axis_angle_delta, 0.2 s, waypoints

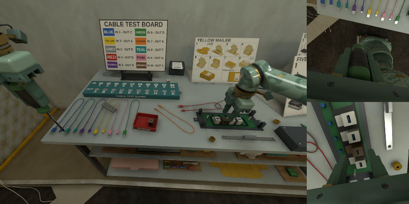R 542 -323 69, 0 0 -100, -100 0 0, 41. L 382 321 271, 0 0 -100, -2 -100 0, 29. Base. Camera 172 3 474, 74 4 -68, 5 -100 0

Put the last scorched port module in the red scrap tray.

right position: 0.0 0.0 -0.1; rotation: -0.94 -0.33 0.11 0.2
left position: 0.0 0.1 0.1; rotation: 0.07 0.10 0.99 0.8; gripper: 1.9
base: 0.0 0.0 0.0
